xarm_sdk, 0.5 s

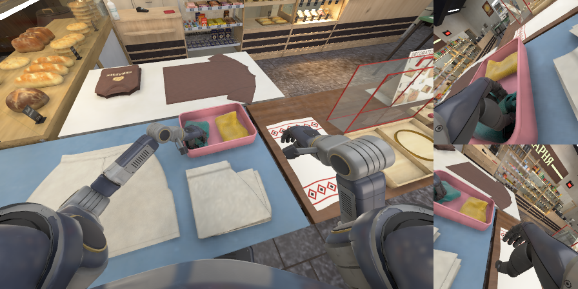R 387 -243 198, 17 0 -99, 99 0 17, 45, tips 15 17 125, 21 77 125, 4 77 125, -12 77 121, -28 80 109. L 528 85 30, 12 -13 -98, -63 76 -18, 29, tips 15 -24 124, 21 -65 125, 4 -69 125, -13 -64 122, -27 -64 109. Base. Head 0 54. Camera 105 0 613, 58 0 -81, 0 -100 0
right.set_servo_cartesian([387.0, -243.2, 198.4, 170.3, -0.1, 90.0])
right.set_gripper_position(400)
right.move_thumb(15.0, 16.6, 124.6)
right.move_index(21.1, 76.5, 125.2)
right.move_middle(3.7, 77.0, 125.2)
right.move_ring(-12.1, 77.2, 121.4)
right.move_little(-27.8, 79.6, 109.3)
left.set_servo_cartesian([528.0, 85.2, 29.7, -169.7, 0.5, -140.1])
left.set_gripper_position(253)
left.move_thumb(15.2, -23.8, 124.3)
left.move_index(20.7, -65.4, 124.8)
left.move_middle(4.0, -69.3, 124.8)
left.move_ring(-12.6, -64.1, 121.9)
left.move_little(-27.3, -64.4, 109.3)
base.move(0.0, 0.0, 0.0)
head.move(0.1, 54.3)

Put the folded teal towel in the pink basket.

right.set_servo_cartesian([387.3, -243.3, 198.3, 170.3, -0.1, 90.0])
right.move_thumb(14.8, 16.9, 124.6)
right.move_index(21.1, 76.4, 125.2)
right.move_middle(3.7, 77.1, 125.2)
right.move_little(-27.2, 79.8, 109.2)
left.set_servo_cartesian([528.2, 84.8, 30.9, -169.7, 0.4, -140.1])
left.set_gripper_position(240)
left.move_thumb(15.2, -25.8, 123.9)
left.move_index(20.6, -64.8, 124.6)
left.move_middle(3.9, -69.8, 124.7)
left.move_ring(-12.1, -62.7, 121.1)
left.move_little(-27.3, -64.2, 109.3)
